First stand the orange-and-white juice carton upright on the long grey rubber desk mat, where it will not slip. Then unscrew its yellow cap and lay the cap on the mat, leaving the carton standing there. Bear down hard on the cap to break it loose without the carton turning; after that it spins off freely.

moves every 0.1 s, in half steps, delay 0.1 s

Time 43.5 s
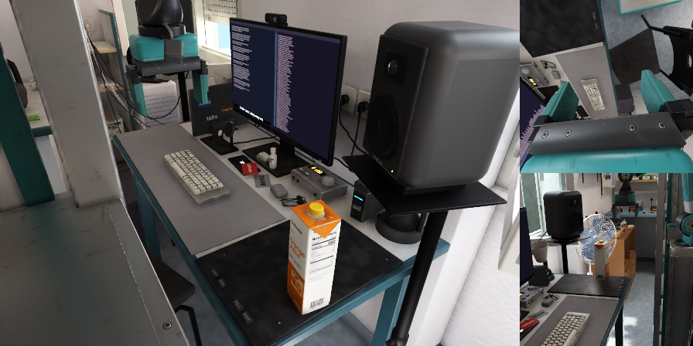C529 R462545391500600500415500448094e411466340

hold
R509502496
R523508493500502500500
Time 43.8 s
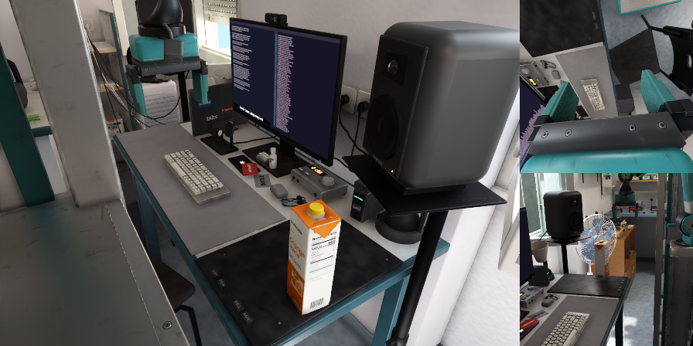C529 R462545391500600500415500448094e411466340

R545516484500504500500
R569522478500504500500
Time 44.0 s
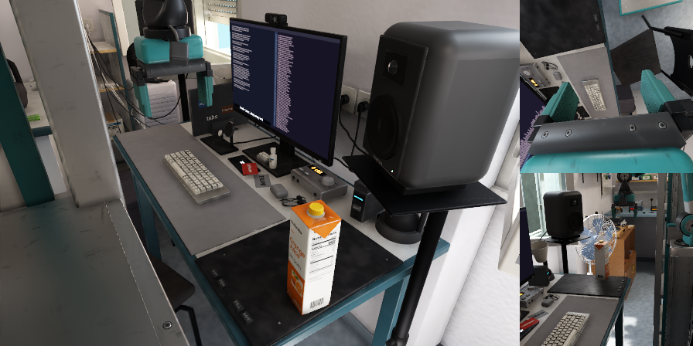C529 R465546390500600500414500449094e412466340

R587526470500506500500
R597530469500506500500
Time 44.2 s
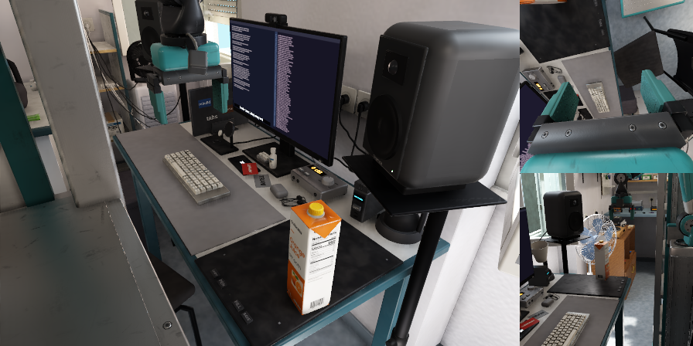C529 R473549387500600500413500450094e415467343

R599534468500506500500
R599536468499506498500
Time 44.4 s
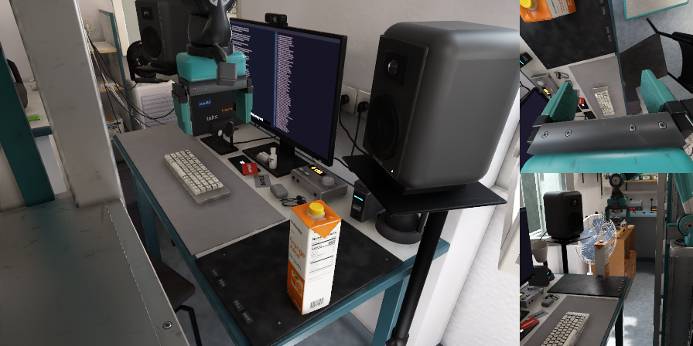C529 R483552384499600500412499452094e422468346

R597538469499506498500
R597542469499508498500
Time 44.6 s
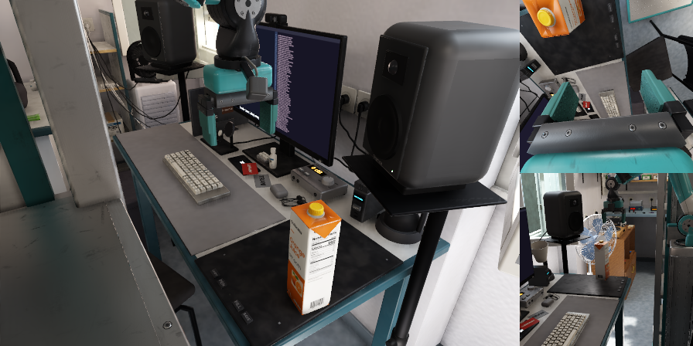C529 R496557380500600500411500455094e434471349

R594546470499508498500
R592552471499506498500
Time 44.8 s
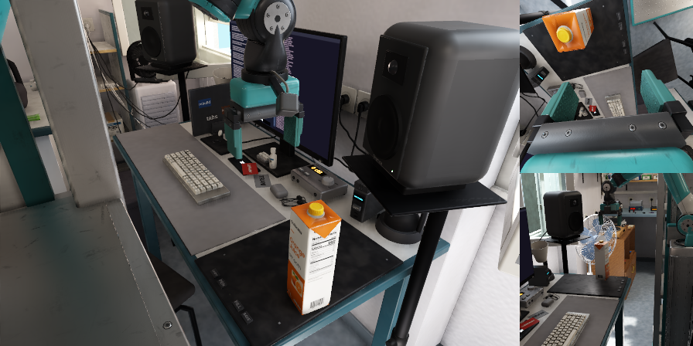C529 R504560377500600500410500457094e438473350

R584558474500506500500
R573562478502506499500
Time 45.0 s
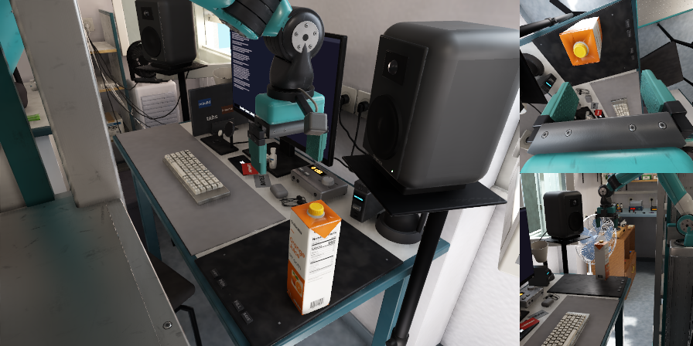C529 R513566374500600500409500459094e447477351

R554554483
R534540489499502498500
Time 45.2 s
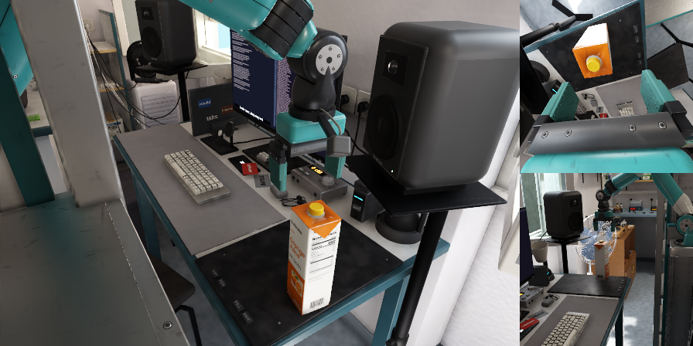C529 R520572372499600500408500460094e455482351

R518524495
hold
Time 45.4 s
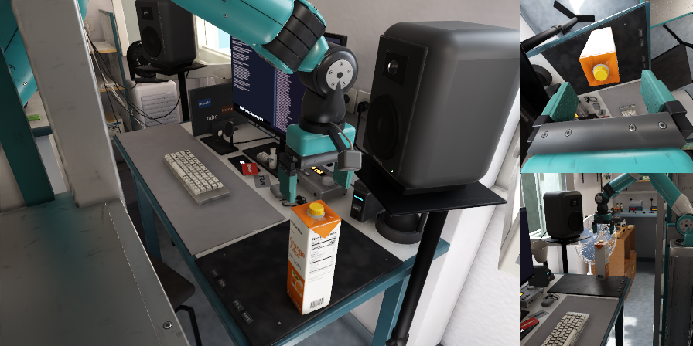C529 R523576371500600500408500461094e459485352

hold
hold
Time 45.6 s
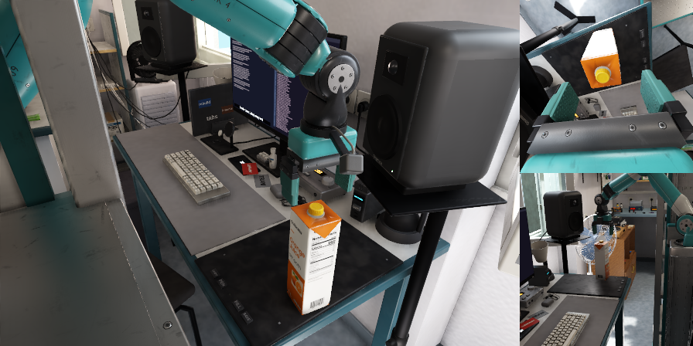C529 R523577371500600500408500461094e460485352

hold
R501512504
R504526509500500500497
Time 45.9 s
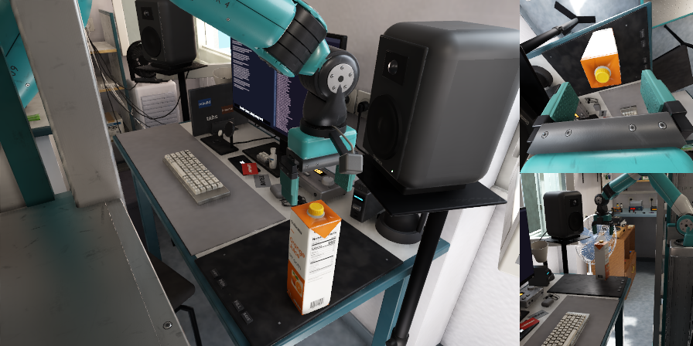C529 R523577371500600500408500461094e460486352

R504550516
R505568518500498500500
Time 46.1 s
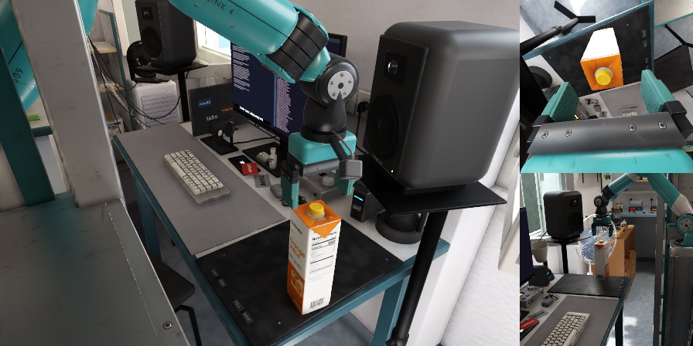C529 R524580372500600500408500461091e461487353

R503580514500498500497
R502578506
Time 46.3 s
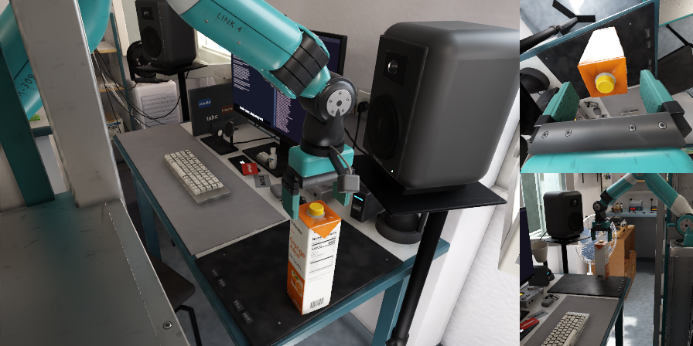C529 R524590374500600500408500460088e466492355

R500560500500500500497
R500542500
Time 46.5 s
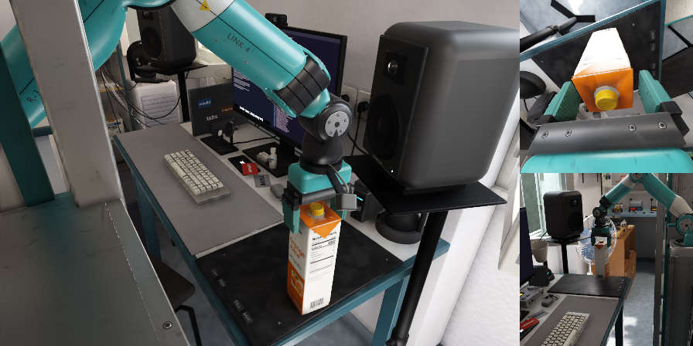C529 R524597374500600500408500460085e469495356

R500518500502500499497
hold
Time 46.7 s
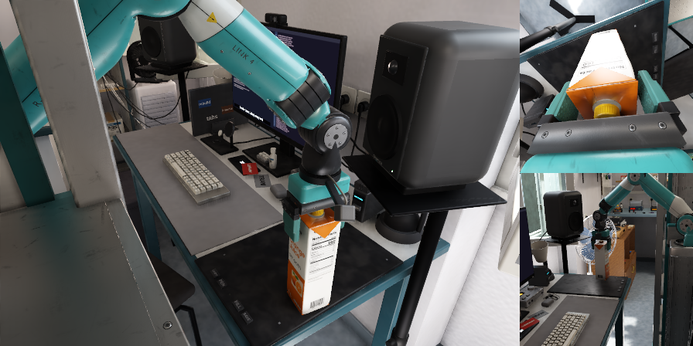C529 R524600375500600500408500460082e470496357

R500498500500500500497
hold
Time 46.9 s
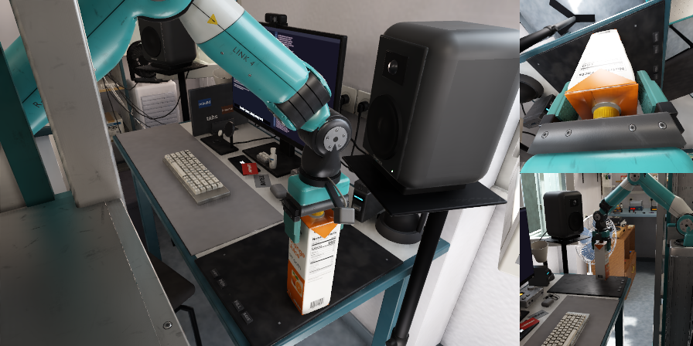C529 R524600374500600500408500460079e470496356

R500500500500500500497
hold
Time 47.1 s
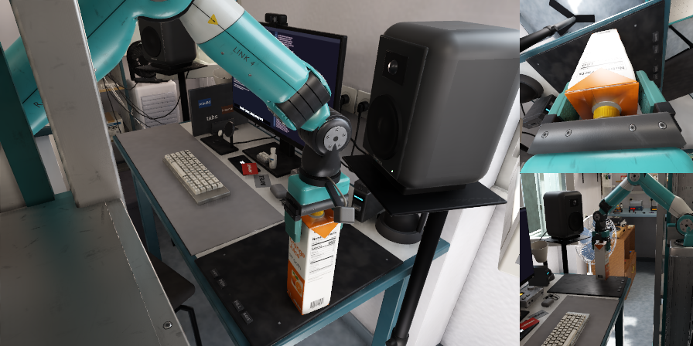C529 R524600375500600500408500460076e470496357

R500500500500500500497
hold
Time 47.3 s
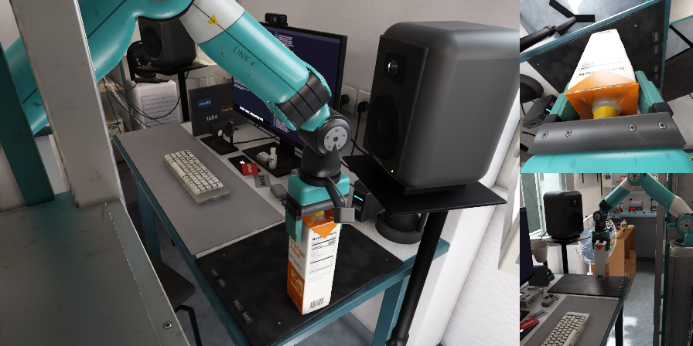C529 R524600375500600500408500460073e470496357

R500500500500500500497
hold
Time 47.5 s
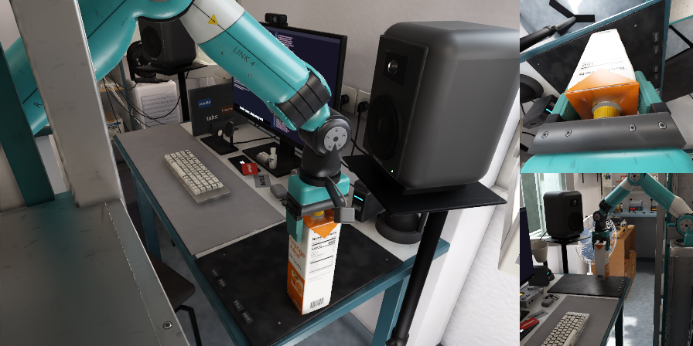C529 R524600375500600500408500460070e470496357

R499500498500500500497
hold
